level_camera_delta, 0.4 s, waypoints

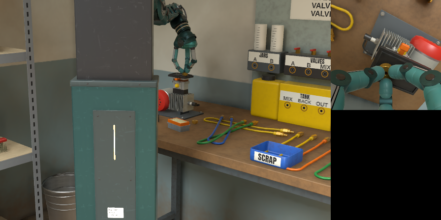R 86 310 1943, 1 100 0, -71 0 70, 8, tips 0 -11 150, 11 7 151, -11 6 151. Base. Camera 505, 0 24 97, 100 -1 0

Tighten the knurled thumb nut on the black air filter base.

R499501499499499501520t500488503i508505502m491505502 B500500500
